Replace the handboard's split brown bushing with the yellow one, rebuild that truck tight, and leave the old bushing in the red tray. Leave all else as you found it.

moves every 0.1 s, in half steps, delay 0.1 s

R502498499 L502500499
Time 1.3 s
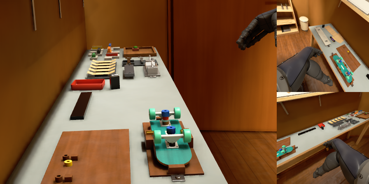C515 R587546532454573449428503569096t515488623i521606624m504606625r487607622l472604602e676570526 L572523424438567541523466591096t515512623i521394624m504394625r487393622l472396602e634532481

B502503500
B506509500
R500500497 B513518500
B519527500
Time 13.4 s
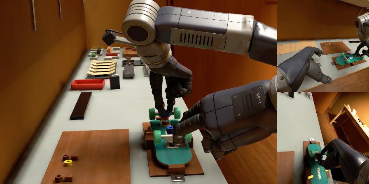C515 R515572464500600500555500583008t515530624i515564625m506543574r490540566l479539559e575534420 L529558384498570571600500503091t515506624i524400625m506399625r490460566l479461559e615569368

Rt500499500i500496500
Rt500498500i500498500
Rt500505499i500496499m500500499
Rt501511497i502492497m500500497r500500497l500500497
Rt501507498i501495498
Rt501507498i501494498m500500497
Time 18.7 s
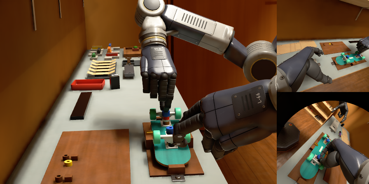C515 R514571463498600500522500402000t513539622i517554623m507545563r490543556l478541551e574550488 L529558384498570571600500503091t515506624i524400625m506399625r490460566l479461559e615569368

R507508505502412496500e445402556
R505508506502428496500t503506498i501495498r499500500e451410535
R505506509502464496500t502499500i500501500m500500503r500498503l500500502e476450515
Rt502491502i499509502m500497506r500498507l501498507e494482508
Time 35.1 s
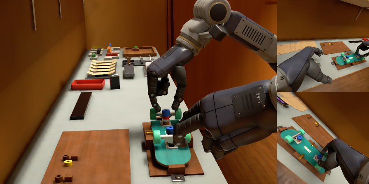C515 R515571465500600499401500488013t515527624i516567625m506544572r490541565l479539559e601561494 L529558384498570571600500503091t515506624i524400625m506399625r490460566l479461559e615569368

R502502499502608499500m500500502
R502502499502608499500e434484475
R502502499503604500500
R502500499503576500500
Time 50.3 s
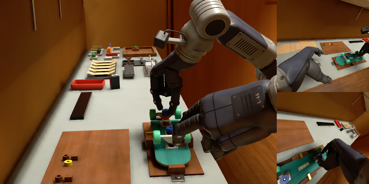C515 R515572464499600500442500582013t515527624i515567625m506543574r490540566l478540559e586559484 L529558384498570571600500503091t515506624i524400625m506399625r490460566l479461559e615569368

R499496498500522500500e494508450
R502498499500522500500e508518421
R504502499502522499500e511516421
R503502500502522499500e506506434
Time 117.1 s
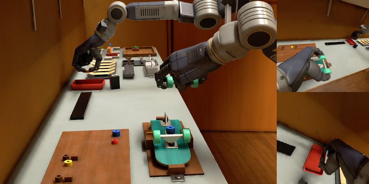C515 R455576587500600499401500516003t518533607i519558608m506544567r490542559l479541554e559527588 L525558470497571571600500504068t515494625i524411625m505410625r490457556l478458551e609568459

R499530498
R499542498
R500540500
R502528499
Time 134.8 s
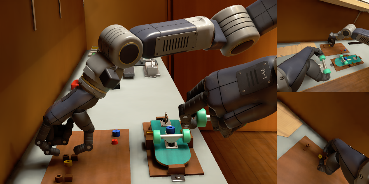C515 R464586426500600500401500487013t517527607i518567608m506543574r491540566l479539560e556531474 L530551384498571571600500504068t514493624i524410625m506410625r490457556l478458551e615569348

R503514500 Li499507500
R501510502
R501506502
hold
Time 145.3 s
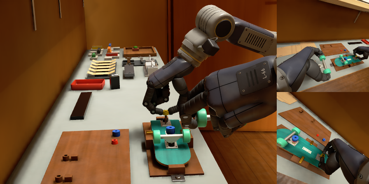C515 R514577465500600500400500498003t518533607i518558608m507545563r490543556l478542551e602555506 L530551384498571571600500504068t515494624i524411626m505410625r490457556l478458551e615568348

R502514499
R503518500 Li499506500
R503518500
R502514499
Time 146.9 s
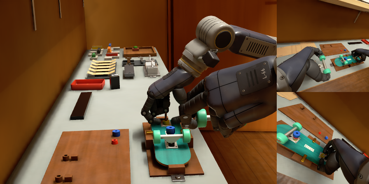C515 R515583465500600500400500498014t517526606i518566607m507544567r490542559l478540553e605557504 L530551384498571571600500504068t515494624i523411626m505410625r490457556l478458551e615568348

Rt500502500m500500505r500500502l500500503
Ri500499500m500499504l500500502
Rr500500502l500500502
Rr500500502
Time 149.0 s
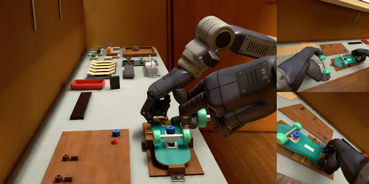C515 R515583465500600500400500498012t517528606i517566607m507543574r490540566l478539559e605557504 L530551384498571571600500504068t514494624i524411625m505410625r490457556l478458551e615568348

R502462499e479484518
R503454500
R502448499
R501450502 L501500502
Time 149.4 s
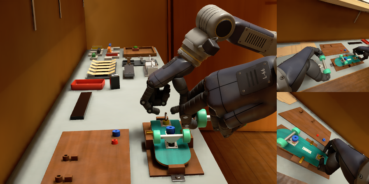C515 R515576465500600500400500498012t517528606i517566607m507543574r490540566l478539559e601554507 L530551384498571571600500504068t514494624i524411625m505410625r490457556l478458551e615569347

R498458510 L501500510
R496468522t500499500i500501500 L500502524
R492482539 L494504542
R487492556499498498500 L491508560e492500507
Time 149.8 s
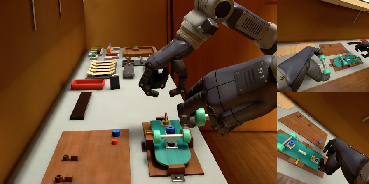C515 R514566467500600500400500498012t517528606i517566607m507543574r490540566l478539559e597550509 L530551386498571571600500504068t514494624i524411625m505410625r490457556l478458551e614569348

R484496570 L488510574e484496485
R483496575 L486510581e469490452
R488496553 L492506558t502488500e469492458
R494498524 L498502525
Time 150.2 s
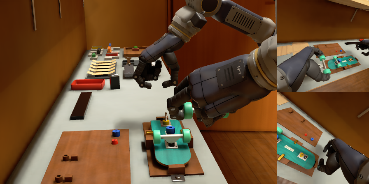C515 R510565482500600499400500497013t517527606i517567607m507543574r490540566l478539559e600548514 L527553402498571571600500503068t514494624i524411625m505410625r490457556l478458551e610568344

R499498508501500502500 L501500510
R501498510 L499500508t500488499i500507500m500505500
R499498511 L498500510e486492475
R498498510 L501500510501500502500e482486458
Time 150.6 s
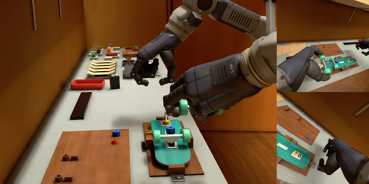C515 R509565486500600500400500497013t517527606i517567607m507543574r490540566l478539559e600547515 L526554407498571571600500504068t515493624i524411625m505410625r490457556l478458551e608567342

R499498508 L502502509e481484453
R499498508 L505512503499500498500t501488500e494490471
R499498508 L517538498496498490500e542516548
R501498510 L521540503498498489500e572534636
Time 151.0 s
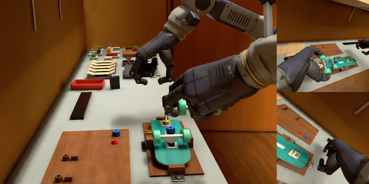C515 R508565488500600500400500497013t517527606i517567607m507543574r490540566l478539559e601547515 L526555409498571570600500504068t515494624i524411625m506410626r490457556l478458551e605565333

R499498511 L507504520502502499500e548526684
R498498513 L481462524501504510500e500506680
R498500510 L479464518499502508500
R498498507 L487482509
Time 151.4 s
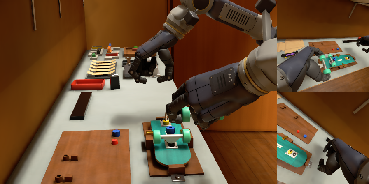C515 R508565491500600500400500497013t517527606i517567607m507543574r490540566l478539559e601546516 L527557412499571571600498503068t515494624i524411625m506410626r490457556l478458551e614569367

R500498506500498500500 L499500508501500502500
R499496511 L500502516
R495496531e500488513 L494506548
R491498545e502484514 L486510581
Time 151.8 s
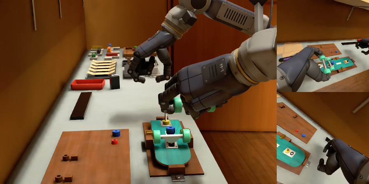C515 R507565493500600500400500496013t517527606i517567607m507543574r490540566l478539559e601545516 L525555415498571571600500503068t515494624i524411625m506410626r490457556l478458551e613569373

R492498536 L485512595
R496498520 L485512595
R499498508 L485510590500500500500
R502496499 L485510590
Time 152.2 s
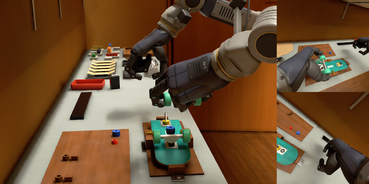C515 R505565501500600499400500497013t517527606i517567607m507543574r490540566l478539559e601543519 L521558436498571571600500503068t515494624i524411625m506410626r490457556l478458551e612566384

L485510590e496476559
L485510587e494474558
R502498499 L487510580e492476546
L490514564501500502500e492480533
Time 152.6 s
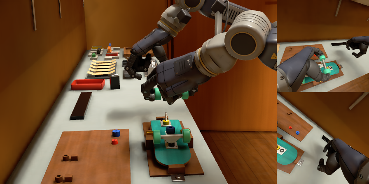C515 R505564501500600500400500497013t517527606i517567607m507543574r490540566l478539559e601543519 L517560456499571570600500502068t515494624i524411625m506410626r490457556l478458551e611560397

L493526543
L497534527500500500500
L499530511
L500520503
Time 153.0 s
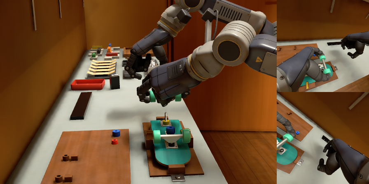C515 R505564502500600500400500497013t517527606i517567607m507543574r490540566l478539559e601543519 L515566468499571570600500502068t515494624i524411625m506410626r490457556l478458551e610558401

L500510497
L502502496
hold
hold
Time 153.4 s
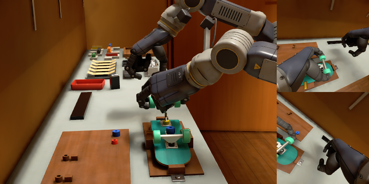C515 R505564502500600500400500497013t517527606i517567607m507543574r490540566l478539559e601543519 L515569468499571571600500502068t515494624i524411625m506410626r490457556l478458551e610558400

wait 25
L502504496
L502508493
L503508495
L503506497
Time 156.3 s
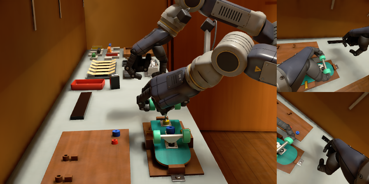C515 R505564502500600500400500497013t517527606i517567607m507543574r490540566l478539559e601543519 L515570467499571570600500502068t515494624i524411625m506410626r490457556l478458551e610559399

L502504499
L502504499
hold
L500502497
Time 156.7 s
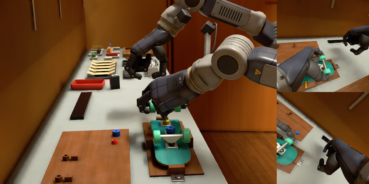C515 R505564502500600500400500497013t517527606i517567607m507543574r490540566l478539559e601543519 L515572468499571570600500502068t515494624i524411625m506410626r490457556l478458551e610559399

hold
L503500497
hold
hold
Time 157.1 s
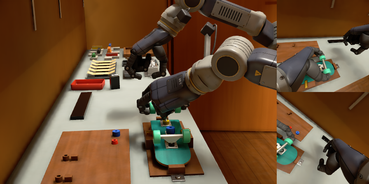C515 R505564502500600500400500497013t517527606i517567607m507543574r490540566l478539559e601543519 L515572467499571570600500502068t515494624i524411625m506410626r490457556l478458551e610559399

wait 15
L502504499
L502510499
L500512497
L500508497
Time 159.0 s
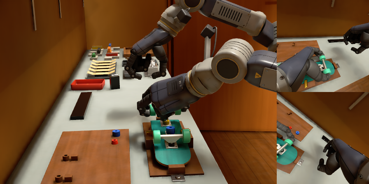C515 R505564502500600500400500497013t517527606i517567607m507543574r490540566l478539559e601543519 L515574468499571570600500502068t515494624i524411625m506410626r490457556l478458551e610560398

L503506497
L503504497
L502504499
L502504499
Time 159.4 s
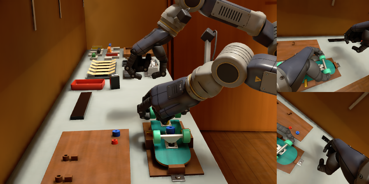C515 R505564502500600500400500497013t517527606i517567607m507543574r490540566l478539559e601543519 L515575467499571571600500502068t515494624i524411625m506410626r490457556l478458551e610560397

hold
hold
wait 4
Lt500492500i500504500m500503499
L500496497t500498500i500501500m500501500
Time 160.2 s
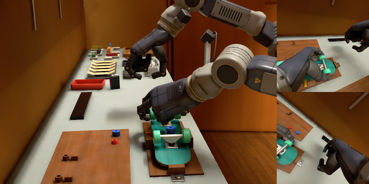C515 R505564502500600500400500497013t517527606i517567607m507543574r490540566l478539559e601543519 L515576468499571570600500502068t515494624i524411625m506410626r490457556l478458551e610560397

Lt500501500i500499500m500499500
Lt500502500i500498500m500498500
L503498497t500503500i500496500m500496500
Lt500507500i500495500m500494500r500500501l500500501
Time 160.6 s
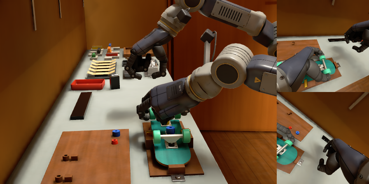C515 R505564502500600500400500497013t517527606i517567607m507543574r490540566l478539559e601543519 L515576467499571571600500502072t515496624i524409625m506408625r490457556l478458551e610560397

Lt500511500i500491500m500491500r500500503l501502503
Lt500509500m500494500r500501503l500502503
Li500496500r500502506l501502505
L502498499t500501500r500501504
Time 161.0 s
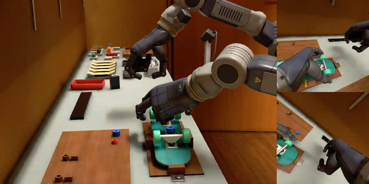C515 R505564502500600500400500497013t517527606i517567607m507543574r490540566l478539559e601543519 L515576467499571571600500502092t515507624i524399625m506400626r490458559l478460554e610560397

L502496499m501500500r500500504
L502494499r500500502l500500502
L502492499r500500502
L502490499r500500502l500500502
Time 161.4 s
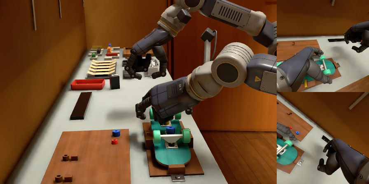C515 R505564502500600500400500497013t517527606i517567607m507543574r490540566l478539559e601543519 L515575468499571570600500502092t515507624i524400625m507400626r490459564l478461558e610560397

L502484496r500500502
L502476496
L502468499r500501501
L503462497
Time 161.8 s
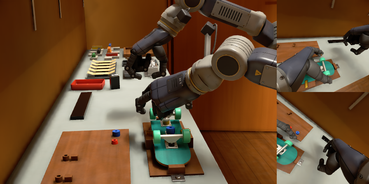C515 R505564501500600500400500497013t517527606i517567607m507543574r490540566l478539559e601543519 L515571467499571570600500502092t515507624i524400625m507400626r490459566l478461559e610560398

L502460487
L505460475
L509474458e505504490
L511488440e509514474
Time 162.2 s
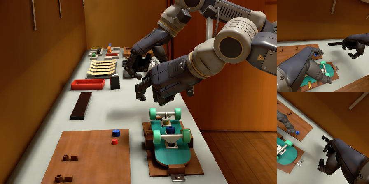C515 R505564502500600500400500497013t517527606i517567607m507543574r490540566l478539559e601543519 L516563464498571571600500502092t515507624i524400625m507400626r490460566l478461559e609559400

L514492422e509522458
R502500496 L518494408e508528448
R497500487 L518494402e507528441
R492500472 L517494401500500500500e506524437
